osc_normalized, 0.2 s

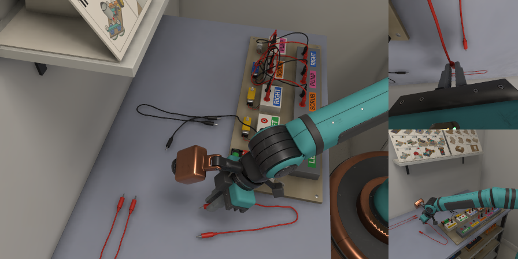R 747 191 84, 51 4 -86, -9 100 0, 10. Camera 797 587 852, -1 -63 -78, -100 1 0

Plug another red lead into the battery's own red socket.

[-0.140, -0.148, 0.202, 0.003, 0.368, -0.178, 1.00]
